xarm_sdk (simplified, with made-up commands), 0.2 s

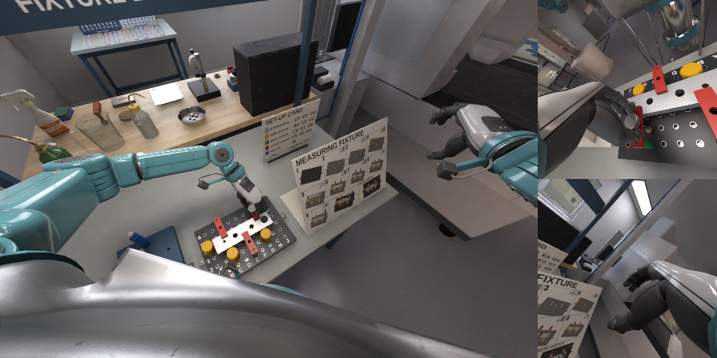R 502 -269 384, 56 0 -83, 83 0 56, 65, tips 15 6 125, 24 87 125, 7 87 126. L 368 147 97, 0 1 -100, 28 96 1, 31, tips 16 -24 125, 24 -70 125, 6 -70 126. Base. Head 14 53. Camera 97 18 660, 58 15 -80, 25 -97 0
right.set_servo_cartesian([501.6, -268.6, 384.3, 145.8, 0.1, 90.0])
right.set_gripper_position(579)
right.move_thumb(15.0, 6.3, 124.6)
right.move_index(24.2, 86.5, 125.5)
right.move_middle(6.6, 86.9, 125.6)
left.set_servo_cartesian([367.7, 147.1, 97.0, 179.5, -0.3, 163.9])
left.set_gripper_position(277)
left.move_thumb(15.8, -23.6, 124.6)
left.move_index(23.5, -69.6, 125.1)
left.move_middle(6.5, -70.1, 125.6)
base.move(0.0, 0.0, 0.0)
head.move(14.3, 53.5)

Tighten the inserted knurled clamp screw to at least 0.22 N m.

right.set_servo_cartesian([501.5, -268.9, 384.4, 145.8, 0.1, 89.9])
right.set_gripper_position(584)
right.move_thumb(15.1, 6.4, 124.6)
right.move_index(24.2, 86.3, 125.5)
right.move_middle(6.6, 87.1, 125.6)
left.set_servo_cartesian([366.5, 146.3, 96.4, 179.8, -0.2, 190.6])
left.set_gripper_position(284)
left.move_thumb(15.1, -23.2, 124.6)
left.move_index(23.5, -69.5, 125.1)
left.move_middle(6.5, -70.2, 125.5)
base.move(0.1, -0.2, 0.0)
